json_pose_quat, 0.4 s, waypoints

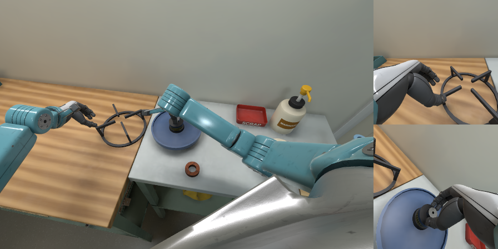R 507 -201 97, 0 -1 -100, 85 -52 0, 29, tips 15 25 124, 24 68 125, 7 69 125. L 634 87 113, 2 -42 -91, -100 -4 0, 37, tips 15 -21 124, 21 -72 125, 4 -73 125. Base. Head -28 52. Camera 106 -35 607, 54 -29 -79, -47 -88 0
{"right": {"position": [0.507, -0.201, 0.097], "rotation": [0.002, 0.873, 0.489, -0.002], "gripper": 0.029, "thumb": [0.015, 0.025, 0.124], "index": [0.024, 0.068, 0.125], "middle": [0.007, 0.069, 0.125]}, "left": {"position": [0.634, 0.087, 0.113], "rotation": [0.150, 0.705, -0.675, 0.157], "gripper": 0.037, "thumb": [0.015, -0.021, 0.124], "index": [0.021, -0.072, 0.125], "middle": [0.004, -0.073, 0.125]}, "base": [0.000, 0.000, 0.000], "head": [-0.487, 0.908]}

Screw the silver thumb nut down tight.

{"right": {"position": [0.506, -0.200, 0.097], "rotation": [0.000, 0.568, 0.823, -0.001], "gripper": 0.028, "thumb": [0.015, 0.026, 0.124]}, "left": {"gripper": 0.036, "thumb": [0.015, -0.020, 0.124], "middle": [0.003, -0.072, 0.125]}}
